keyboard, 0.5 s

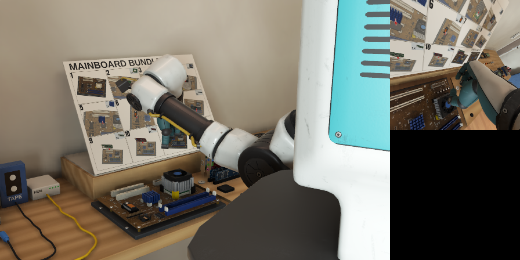R -65 310 1002, 0 100 2, 11 -2 99, 15, tips 17 25 107, 17 68 108, 6 43 74, -10 40 66, -22 39 60. Base. Camera 432, 0 26 97, 100 -1 0

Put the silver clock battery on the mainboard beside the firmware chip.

> d31 f24 w18 i6 q19 l14
